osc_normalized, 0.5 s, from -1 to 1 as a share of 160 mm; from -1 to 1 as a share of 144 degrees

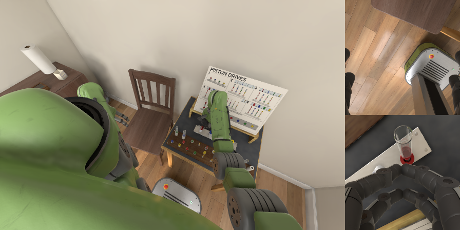R 558 29 97, 0 0 -100, 55 83 0, 0, tips 18 -7 146, 18 5 146, -18 7 146, -18 -6 146. L 258 504 184, 0 0 -100, 51 -86 0, 126, tips 18 74 147, 18 -74 147, -18 -74 147, -18 74 147. Base. Camera 95 35 822, 49 26 -84, 47 -88 0

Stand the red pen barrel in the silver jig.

[0.001, 0.009, 0.132, -0.004, -0.013, 0.000, 0.74, 0.000, -0.103, 0.007, 0.000, 0.117, 0.013, 0.000, 0.108, 0.016, 0.000, -0.106, 0.012, 0.000, 0.000, 0.000, 0.000, 0.000, 0.000, -1.00, 0.000, 0.000, 0.000, 0.000, 0.000, 0.000, 0.000, 0.000, 0.000, 0.000, 0.000, 0.000, 0.000, 0.000, 0.000]
